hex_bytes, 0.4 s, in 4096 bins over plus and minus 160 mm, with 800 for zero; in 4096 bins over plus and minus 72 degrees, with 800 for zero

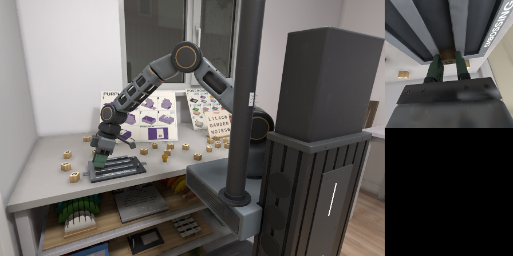R -340 338 732, -30 94 -17, 48 0 -88, 28. Base. Camera 1119, 1 26 97, 100 -3 0

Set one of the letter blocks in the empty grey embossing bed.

8008008008008008008A9800800800
